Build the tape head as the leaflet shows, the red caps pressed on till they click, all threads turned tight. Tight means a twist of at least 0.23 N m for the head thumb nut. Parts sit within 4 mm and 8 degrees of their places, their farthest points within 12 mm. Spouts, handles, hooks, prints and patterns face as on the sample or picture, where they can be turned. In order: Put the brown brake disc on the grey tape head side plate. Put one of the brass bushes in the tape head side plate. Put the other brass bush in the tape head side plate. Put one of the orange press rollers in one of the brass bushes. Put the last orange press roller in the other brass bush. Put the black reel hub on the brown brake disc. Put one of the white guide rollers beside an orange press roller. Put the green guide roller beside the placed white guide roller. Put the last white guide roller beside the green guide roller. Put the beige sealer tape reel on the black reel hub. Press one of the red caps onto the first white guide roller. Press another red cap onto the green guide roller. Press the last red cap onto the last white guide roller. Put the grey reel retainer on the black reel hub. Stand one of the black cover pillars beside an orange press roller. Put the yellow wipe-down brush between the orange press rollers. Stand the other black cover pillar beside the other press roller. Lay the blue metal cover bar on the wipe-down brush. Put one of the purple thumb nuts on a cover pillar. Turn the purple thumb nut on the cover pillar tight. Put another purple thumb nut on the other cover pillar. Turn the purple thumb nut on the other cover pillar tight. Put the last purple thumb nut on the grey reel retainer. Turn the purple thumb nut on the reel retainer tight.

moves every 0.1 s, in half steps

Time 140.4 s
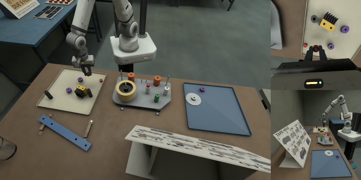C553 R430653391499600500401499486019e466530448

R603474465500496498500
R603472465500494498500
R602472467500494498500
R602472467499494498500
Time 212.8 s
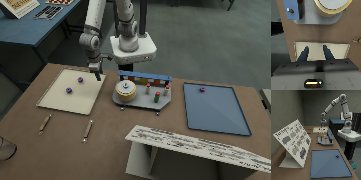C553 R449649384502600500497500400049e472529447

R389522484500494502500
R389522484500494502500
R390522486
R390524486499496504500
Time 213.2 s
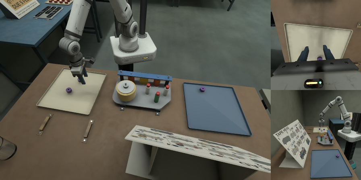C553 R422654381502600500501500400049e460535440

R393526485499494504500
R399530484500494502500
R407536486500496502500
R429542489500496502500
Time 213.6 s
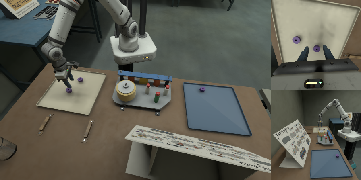C553 R401660378500600500505500400049e447544433

R452544493
R478538497
R494528501
R500514500
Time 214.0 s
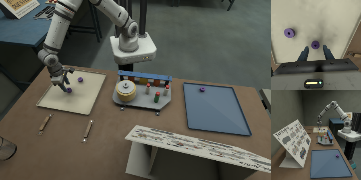C553 R394668377500600500506500400049e441549430

R500504500
hold
hold
R501510502
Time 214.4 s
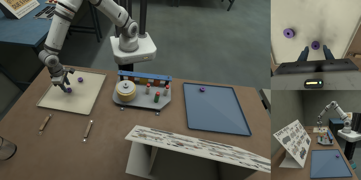C553 R394668377500600500506500400049e441550429

R501522502
R500530502
R500532500
R500528500
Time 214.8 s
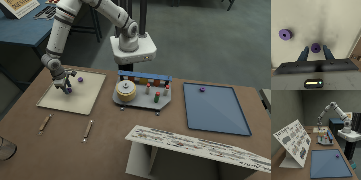C553 R394675377500600500506500400049e439552428

R500518500
R500508500
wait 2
R500500500500500500460
R500500500500500500460
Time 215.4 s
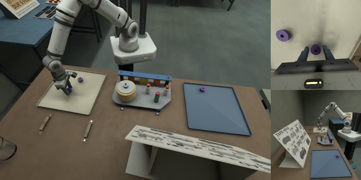C553 R394676377500600500506500400049e438553427

R500500500500500500460
hold
R500498500500500500461
hold
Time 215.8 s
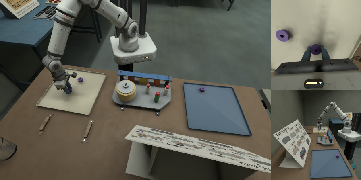C553 R394676377500600500506500400031e438553427

hold
R500500500
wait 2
R504484501
R512466503500496500500
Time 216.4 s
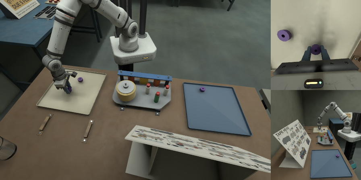C553 R395674377500600500506500400031e439553427

R535446510500486500500
R556438515500476500500
R575440520500470500500
R587450523500466500500
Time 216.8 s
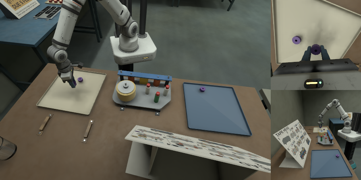C553 R405664380499600500521500402031e448543433

R591458523500462498500
R593462524500462498500
R593466524500462498500
R591466523500462500500
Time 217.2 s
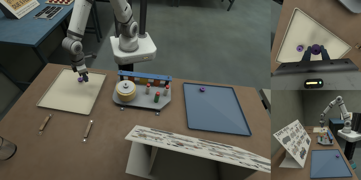C553 R427655386499600500550500414031e462534442

R591466523500464500500
R591468523500464498500
R591468523502462499500
R591466523502462499500
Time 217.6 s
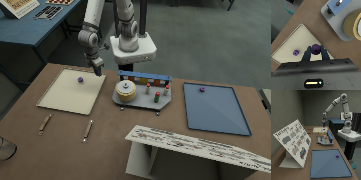C553 R447648390499600500572501431031e473528452

R593466522500462500500
R593468524500464500500
R591472523500464498500
R589480523500464498500
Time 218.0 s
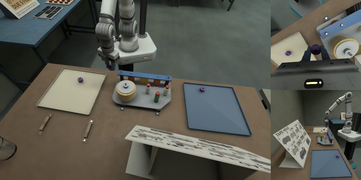C553 R466641395499600500588501453031e482524464

R580492519500468498500
R566504516500474498500
R539514509500482498500
R518518504
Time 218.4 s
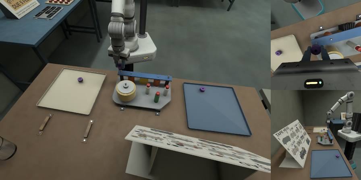C553 R478643398500600500595500468031e485523468

R506512501
R502504500500500500500
hold
hold
R500506498
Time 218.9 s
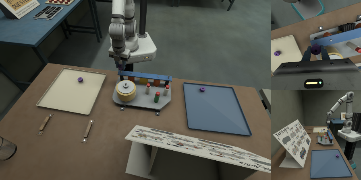C553 R478644399500600500595500468031e485524467

R500512498
R500516500
R498516500
R498514500
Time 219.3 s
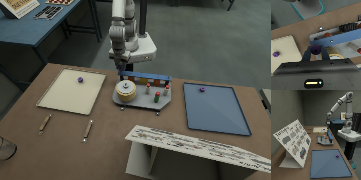C553 R478647398500600500595500468031e485524464

R500514500
R500514500
R500514500
R500510500
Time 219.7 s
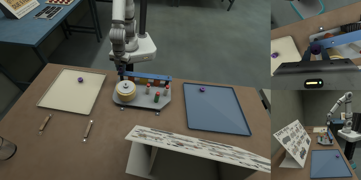C553 R478650398500600500595500468031e485524462

hold
hold
R500504500500546500500
R500504500500592500500
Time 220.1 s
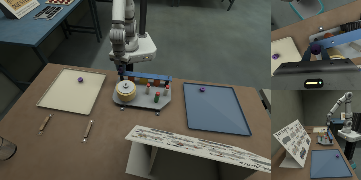C553 R478650398500600500590500457031e485524462

R500504500500612500500
R500504500500614500500
R498504500500616500500
R498504500500616500500
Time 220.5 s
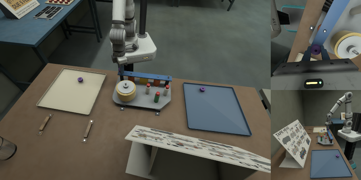C553 R479650398500600500530500405031e485524462

R498504500500616500500
R498504500500616500500
R498502500500616500500
R498502500500614500500
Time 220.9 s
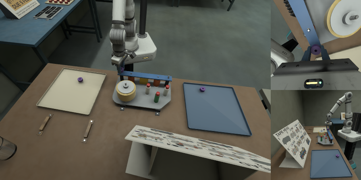C553 R478650398500600500449500414031e485524462

R500502500500614500500
R500502500500616500500
R500502500500616500500
R500502500500616500500
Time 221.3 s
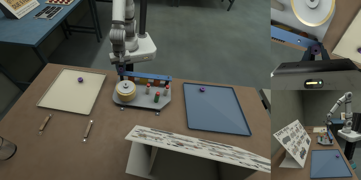C553 R478650398500600500405500469031e485524462

R500502500500616500500
R500502500500614500500
R500502500500614500500
R500502500500616500500
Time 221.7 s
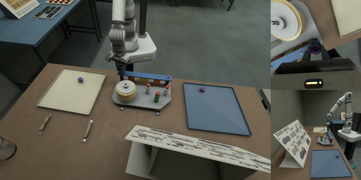C553 R478650398500600500419500558031e485524461

R500502500500616500500
R500502500500616500500
R500502500500616500500
R500502500500616500500
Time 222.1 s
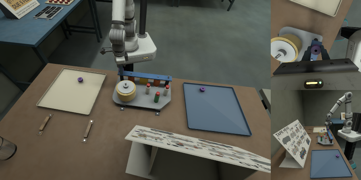C553 R478650398500600500489500599031e485524461

R500502500500614500500
R500502500500614500500
R500502500500616500500
R500502500500616500500
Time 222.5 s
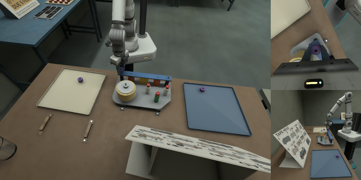C553 R478650398500600500566500575031e485524462

R500502500500616500500
R500500500500608500500
R500500500500568500500
R500500500500526500500
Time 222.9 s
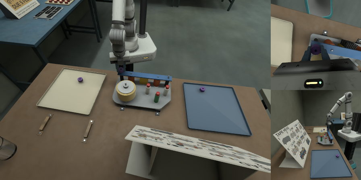C553 R478650398500600500599500515031e485524462

hold
hold
R500500500500500500510
R500500500500500500509
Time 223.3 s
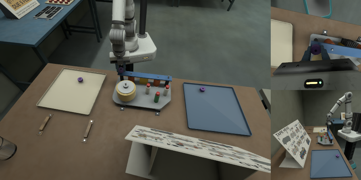C553 R478650398500600500599500513031e485524462

hold
hold
R500500500500492500500
R500500500500454500500
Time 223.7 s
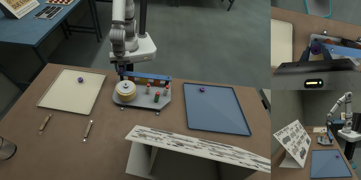C553 R478650398500600500599500513040e485524462

R500500500500412500500
R500500500500392500500
R500500500500386500500
R500500500500386500500
